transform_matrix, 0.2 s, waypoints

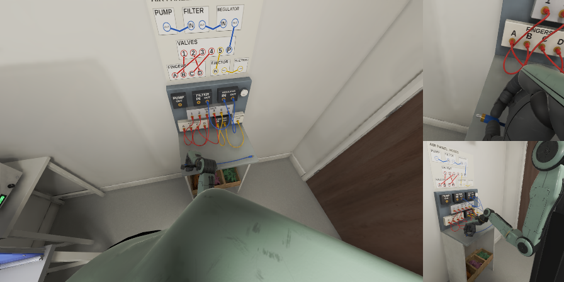R 375 -397 840, 40 21 -89, 49 -87 1, 0, tips 23 42 128, 25 66 131, 8 52 78, -13 50 70. Base. Head -65 52. Camera 61 -69 1625, 26 -56 -79, -91 -42 0
matrix: 0.779 0.486 0.397 0.375 0.436 -0.874 0.214 -0.397 0.451 0.006 -0.893 0.840; gripper: 0.000; thumb: 0.023 0.042 0.128; index: 0.025 0.066 0.131; middle: 0.008 0.052 0.078; ring: -0.013 0.050 0.070
base: 0.000 0.000 0.000
head: -1.142 0.907

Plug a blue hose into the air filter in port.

matrix: 0.767 0.489 0.416 0.376 0.432 -0.872 0.229 -0.401 0.474 0.004 -0.880 0.854; thumb: 0.024 0.049 0.125; index: 0.026 0.060 0.127; middle: 0.008 0.053 0.077; ring: -0.013 0.051 0.068
head: -1.141 0.907
